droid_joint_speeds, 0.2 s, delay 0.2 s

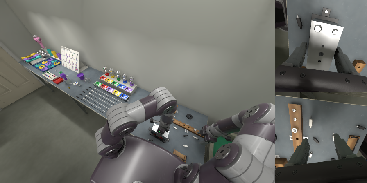R joints 25 25 36 102 1 16 -126, 363 -329 132, 0 1 -100, -99 -16 0, 62. L joints -43 30 42 94 0 14 -54, 310 -44 95, 0 0 -100, 99 -12 0, 70. Torso joints 794. Base. Camera 13 28 867, 60 26 -76, 39 -92 0

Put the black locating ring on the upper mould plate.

[-0.30, 0.64, -0.29, -0.78, -0.03, 0.40, 0.08, 0.13, 0.03, -0.30, -0.07, 0.21, -0.01, 0.17, 0.02, 0.26, 0.000, 0.000, 0.000, 0.00]
